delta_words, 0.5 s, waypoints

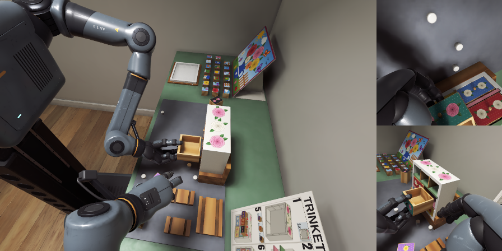R -85 479 183, -19 91 38, 89 0 45, 96, tips 17 -11 122, 29 103 124, 6 106 125, -13 40 67. L -22 578 369, 99 -12 12, -12 -99 1, 39, tips 16 -18 124, 26 -73 125, 6 -74 125, -14 -42 57. Base. Camera 719, 1 77 64, 100 -2 0

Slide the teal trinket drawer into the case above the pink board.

R right 0t501499500i500502499m500500500 L right 6 near 1 cw 1 close 14t502479496i499511498m500511497r500501500 B500500500
